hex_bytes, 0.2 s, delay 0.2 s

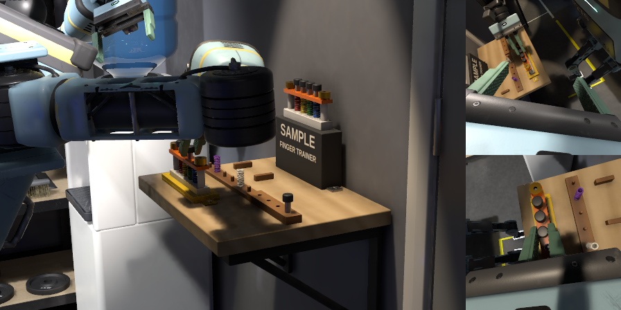R -88 357 1415, -24 79 56, 92 -1 40, 16. L -229 183 1613, 14 61 -78, -91 38 14, 110. Camera 443, -1 25 97, 100 2 0

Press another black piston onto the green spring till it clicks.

7FF8007FF800800800C058007FF801800800800000
